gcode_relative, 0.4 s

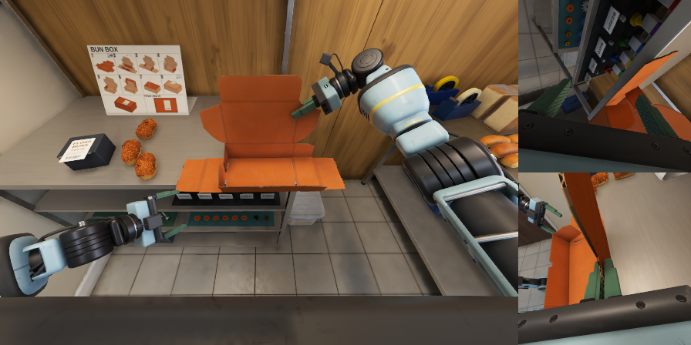R 678 -116 1017, -1 80 -59, 100 0 -3, 3. L 441 251 830, 66 -47 -58, 72 17 68, 100. Base. Head 0 50. Camera 187 0 1314, 64 0 -77, 0 -100 0

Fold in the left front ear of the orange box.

T1 G91 G1 X0.0 Y0.0 Z0.0 A0.0 B0.0 C0.0 S0.0
T2 G91 G1 X-0.6 Y1.5 Z-45.4 A-3.3 B1.0 C3.9 S99.6
